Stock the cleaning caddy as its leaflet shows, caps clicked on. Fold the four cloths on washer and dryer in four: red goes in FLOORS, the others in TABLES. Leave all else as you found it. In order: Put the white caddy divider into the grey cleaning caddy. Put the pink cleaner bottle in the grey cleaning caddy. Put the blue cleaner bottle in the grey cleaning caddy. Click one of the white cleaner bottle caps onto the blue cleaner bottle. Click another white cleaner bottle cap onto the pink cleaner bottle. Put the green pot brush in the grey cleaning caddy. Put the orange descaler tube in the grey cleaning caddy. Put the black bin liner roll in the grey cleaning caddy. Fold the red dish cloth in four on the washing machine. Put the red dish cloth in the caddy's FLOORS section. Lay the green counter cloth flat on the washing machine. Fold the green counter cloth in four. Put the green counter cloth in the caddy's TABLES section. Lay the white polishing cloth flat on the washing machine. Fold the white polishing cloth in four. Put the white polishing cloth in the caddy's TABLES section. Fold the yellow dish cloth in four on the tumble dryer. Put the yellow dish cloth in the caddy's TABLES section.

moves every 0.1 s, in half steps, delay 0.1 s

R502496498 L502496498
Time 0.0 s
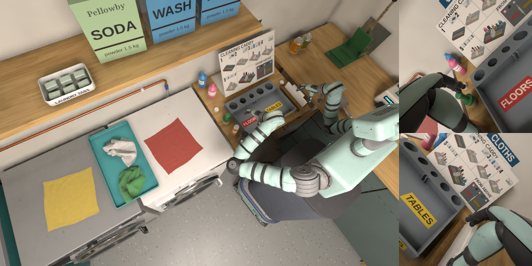C567 R671770429500600500442500581081t513490603i518589604m503590605e715787384 L587764385500600500558500419081t513510603i518411604m503410605e556752315

R500496502500492500500t500506501i500494501m500494500e512496508
R501496506500478500500t500511501i500489501m500488500e530492519
R504498509500470500500t500511501i500488501m500488500e540488525
R502498510500468502500t500512500i500489500m500488500e540486525
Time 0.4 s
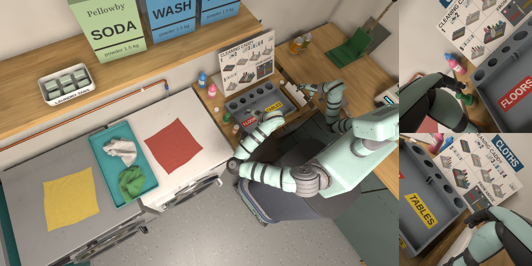C567 R671770430501600500433501575071t513497605i518580606m503582605e718785386 L587764385500600500558500419081t513510603i518411604m503410605e556752315

R502498510500468502500t500511500i500489500m500489500e538486525
R502498510500468500500t500505500i500497500m500498500e535484524
R502498510500468500500t501517499i500490499m500494499e524486520 L500498498
R502496510500468500500t500503500i500498500m500497500e509490515
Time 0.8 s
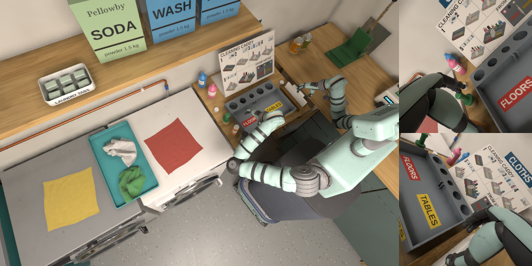C567 R671770433500600500417500556051t513508605i518571606m503572605e727782392 L587764385500600500558500419081t513510603i518411604m503410605e555752315

R502496510500468500500t500511499i500492499m500494499
R500498510500468500500t500496500i500502500m500499500
R500498510500468502500t500496500
R502498510500468502500
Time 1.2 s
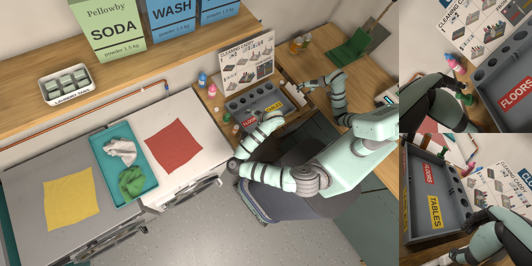C567 R671771436500600500406500534039t513515604i518566605m503567605e729780396 L587764385500600500558500419081t513510603i518411604m503410605e556752315

R502498508500468500500e495490517
R502496508500470500500e493490518
R500496510500470500500e498488521
R502498510502468500500e498484523
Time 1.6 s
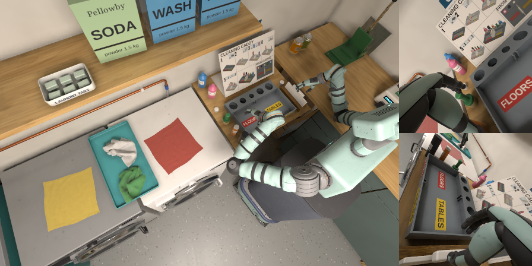C567 R671771438500600499400500510045t513511604i518568605m503568605e728777399 L587764385500600500558500419081t513510603i518411604m503410605e556752315

R502498510502468500500e505482524
R502498510500468500500e513476526
R500498508500468500500e511474526
R500496508500468500500e503478524
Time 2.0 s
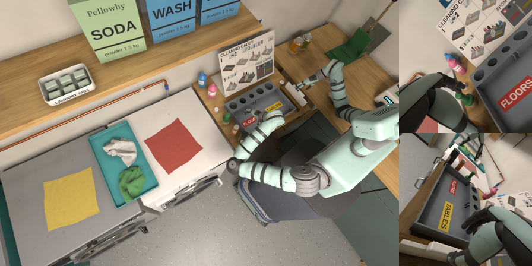C567 R671771441500600500401500485045t513511604i518568605m503568605e730773404 L587764385500600500558500419081t513510603i518411604m503410605e556752315

R502496510500468500500e503476526
R502498510500470500500e509472527
R500498508500470500500e507472525
R500496508500468500500e503472526
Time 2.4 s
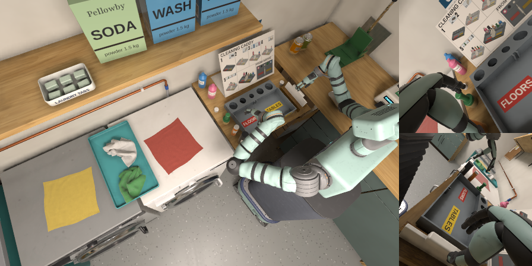C567 R671771443500600499408500461045t513511604i518568605m503568605e732767410 L587764385500600500558500419081t513510603i518411604m503410605e556752315

R501496506500476500500e502478520
hold
hold
hold
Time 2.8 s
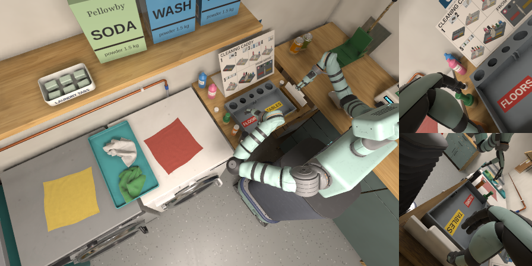C567 R672771445500600499414500449045t513511604i518568605m503568605e733763414 L587764385500600500558500419081t513510603i518411604m503410605e556752315

hold
hold
R499496496
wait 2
R501500496t500501500i500499500
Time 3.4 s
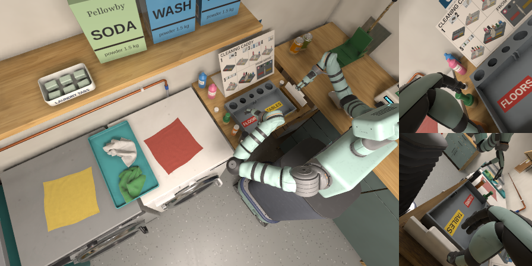C567 R671771445500600499414500449045t513511604i518568605m503568605e733763414 L587764385500600500558500419081t513510603i518411604m503410605e556752315

R502516498m500498500
R500536498t500509499i500494500
R498544498t500502500i500498500
R498542498t500505500i500497500m500498500
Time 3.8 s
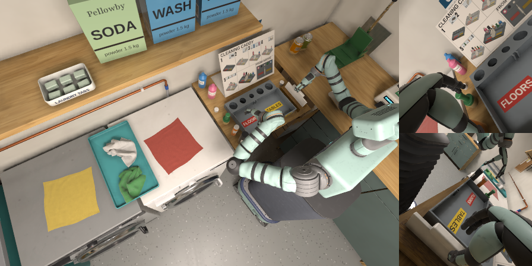C567 R671777445500600499414500449039t513515604i518565605m503567605e732766412 L587764385500600500558500419081t513510603i518411604m503410605e556752315

R500524498t501515497i500490498m500493499
Rt500501500i500499500m500500501
Rt500496500m500499500
Rm500501501
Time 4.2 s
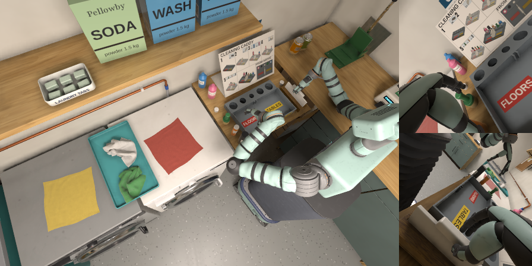C567 R671782445500600499414500449028t513522603i518560605m504563605e730769409 L587764385500600500558500419081t513510603i518411604m503410605e556752315

hold
hold
hold
R500496500
hold
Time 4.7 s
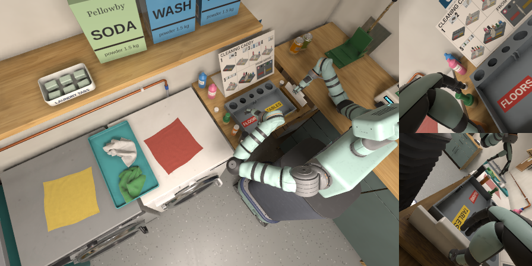C567 R671781445500600499414500449036t513515604i518563605m503564606e730769409 L587764385500600500558500419081t513510603i518411604m503410605e556752315

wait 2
Rt500505501i500495500m500494500
hold
Ri500495500
Rt500505500i500495500m500494500
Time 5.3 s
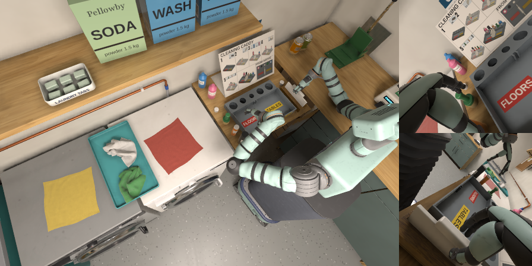C567 R671781445500600499414500449030t513518605i518560605m504560606e730769409 L587764385500600500558500419081t513510603i518411604m503410605e556752315

Rt500506500i500495500m500494500
Ri500495500m500494500
Rt500505500i500495500m500494500
Rt500505500i500495500m500494500
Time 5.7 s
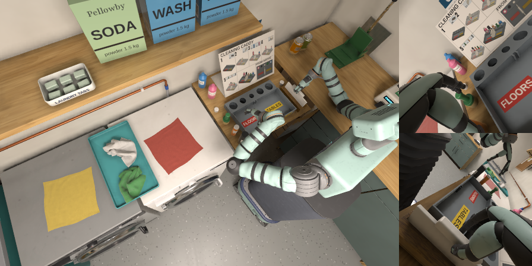C567 R671781445500600499414500449018t513524605i518554605m504553606e730769409 L587764385500600500558500419081t513510603i518411604m503410605e556752315

Rt499502500i500495500m500498500
Rt500501499i500495500m500500499
Rt500509498i500496499m500496498
R502498498t502522492i499489495m500491496
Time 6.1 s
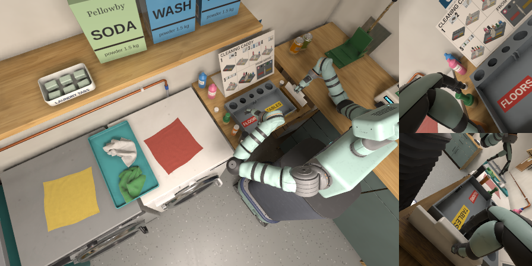C567 R671781445500600499414500449014t513524605i518550606m503551606e730769409 L587764385500600500558500419081t513510603i518411604m503410605e556752315

Rt504533485i499482491m501488495
Rt504535483i499480490m501487494
hold
Rt504533483
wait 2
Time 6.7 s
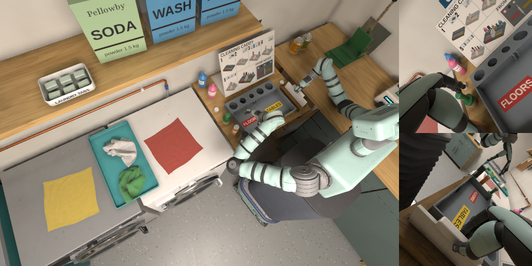C567 R671781445500600499414500449010t513527605i516549605m504550606e730769409 L587764385500600500558500419081t513510603i518411604m503410605e556752315

R500484498
R500474498
R502470498
R501468496e500488512
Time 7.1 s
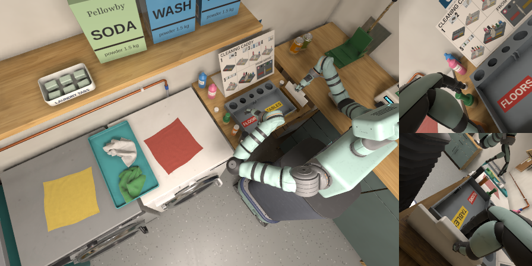C567 R671778445500600499414500449010t513527604i516549605m504550606e731767411 L587764385500600500558500419081t513510603i518411604m503410605e556752315

R501468496e500488512
R500468498
R500466498
R500464498
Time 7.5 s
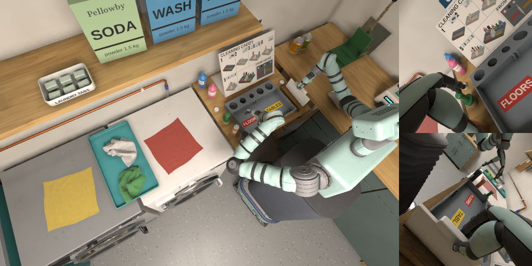C567 R671772445500600500414500449010t513528604i516550605m504550606e732764413 L587764385500600500558500419081t513510603i518411604m503410605e555752315

R500460498
R497460494
R479468486
R459474475e469496510
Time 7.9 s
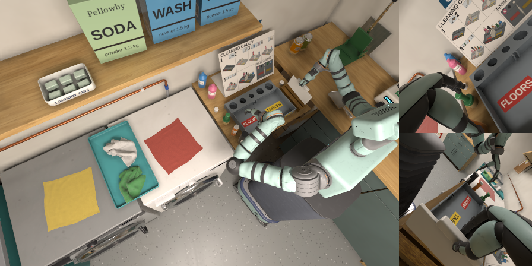C567 R670764444500600500414500449010t513528604i516550605m504550606e734759417 L587764385500600500558500419081t513510603i518411604m503410605e555752315

R440484465e453508507
R426492457e444512505
R420496455500498502500e439514502
R422496456e437512500
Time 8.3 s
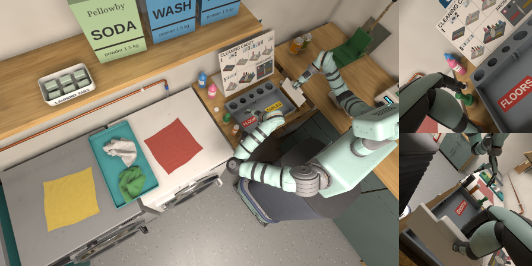C567 R656762437501600500414500449010t513528604i516550605m504550606e726759419 L587764385500600500558500419081t513510603i518411604m503410605e556752315

R424496456e434510497
R424496456500500500500t503532484i500479490e432508495
R424496456e431506491
R424496456500498502500e431506489
